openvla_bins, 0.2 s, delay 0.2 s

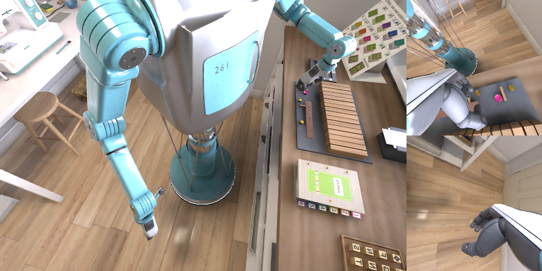R -239 361 774, -49 26 83, 40 92 -5, 40, tips 15 19 125, 21 74 125, 4 75 126. L 505 -234 883, 50 29 81, 84 -37 -39, 23, tips 16 -21 107, 17 -73 107, 6 -43 74. Base. Camera 1464, 0 -55 -84

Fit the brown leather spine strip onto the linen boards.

128 128 128 128 128 128 108 128 128 128 128 128 128 128 128 128 132 150 118 124 118 153 60 128 128 128 128 128 128 128 128 128 128 128 128
